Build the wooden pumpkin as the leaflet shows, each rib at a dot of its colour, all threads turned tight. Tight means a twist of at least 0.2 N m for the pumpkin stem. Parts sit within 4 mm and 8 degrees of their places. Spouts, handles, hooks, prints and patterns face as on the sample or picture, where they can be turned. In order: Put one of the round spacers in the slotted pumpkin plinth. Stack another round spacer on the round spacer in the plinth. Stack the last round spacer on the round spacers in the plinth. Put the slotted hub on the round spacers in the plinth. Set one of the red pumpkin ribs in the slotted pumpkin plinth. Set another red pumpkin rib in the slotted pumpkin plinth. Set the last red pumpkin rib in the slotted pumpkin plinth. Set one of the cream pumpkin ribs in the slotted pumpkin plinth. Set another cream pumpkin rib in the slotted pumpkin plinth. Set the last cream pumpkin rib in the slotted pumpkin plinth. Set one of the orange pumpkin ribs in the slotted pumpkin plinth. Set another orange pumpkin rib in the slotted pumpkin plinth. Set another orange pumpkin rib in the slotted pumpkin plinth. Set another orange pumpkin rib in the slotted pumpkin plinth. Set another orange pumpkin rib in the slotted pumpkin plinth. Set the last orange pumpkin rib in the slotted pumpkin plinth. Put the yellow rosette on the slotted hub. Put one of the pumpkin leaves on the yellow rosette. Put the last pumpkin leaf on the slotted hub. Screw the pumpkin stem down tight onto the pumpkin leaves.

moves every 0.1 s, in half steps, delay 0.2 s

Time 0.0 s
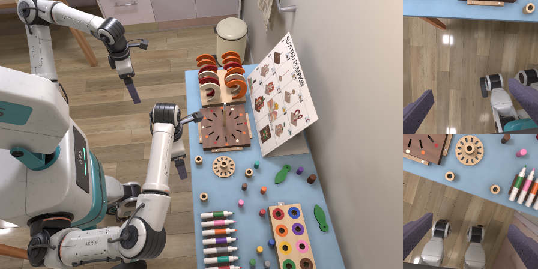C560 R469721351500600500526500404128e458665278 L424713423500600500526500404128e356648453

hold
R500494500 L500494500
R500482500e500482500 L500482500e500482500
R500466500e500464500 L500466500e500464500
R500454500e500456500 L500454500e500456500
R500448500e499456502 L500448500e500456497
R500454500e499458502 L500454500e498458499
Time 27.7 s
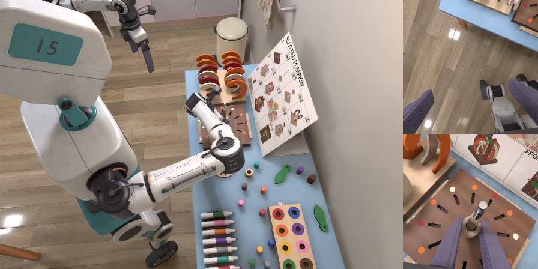C560 R511767418541587528556500417029e508680335 L429714458500600500557500418128e359664480

hold
hold
R500478500
R500454500
R500428500
R500412500
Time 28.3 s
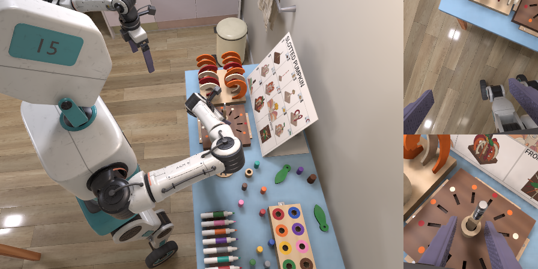C560 R511766418541587528556500417047e508679335 L429714458500600500557500418128e359664480

R500402500
R501400498
R504404493499500502500
R508416481496500505500
R521464452491502511500
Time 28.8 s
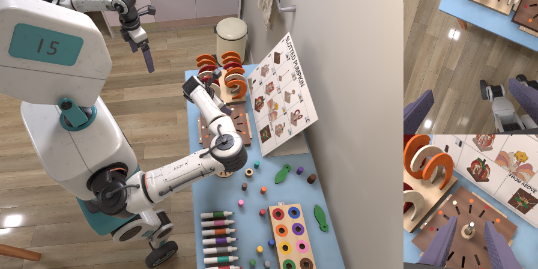C560 R511741418541587528556500417047e508666330 L429714458500600500557500418128e359664480

R531516427487504515500
R534550417489504517500
R532562420489502517500e516524436
R531564422489502517500
R529562423489502517500
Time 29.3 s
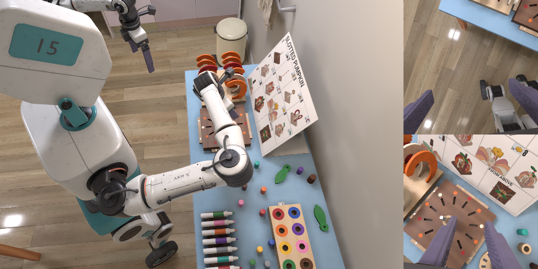C560 R518738401531593520554500416047e512665313 L429714458500600500557500418128e359664480

R531562424488504518500
R532560423488504518500
R532560423489502517500
R529560423490502515500
R528558428490504515500
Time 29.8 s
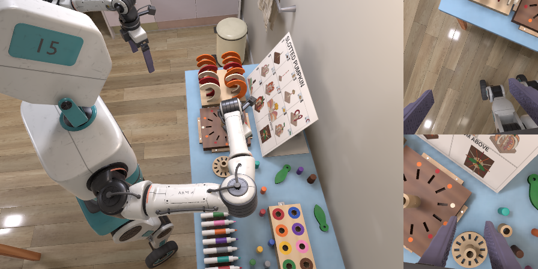C560 R526753382516598510552500415047e513672302 L429714458500600500557500418128e359664480

R527554432490504515500
R522542445491502511500
R515528463494500508500
R507514482
hold
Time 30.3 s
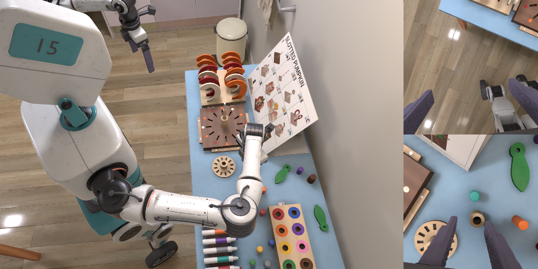C560 R533768363502600501550500414047e513679293 L429714458500600500557500418128e359664480

hold
R502498501
R502500501
R500512500
R497528500e499502507
R497540500e503508513
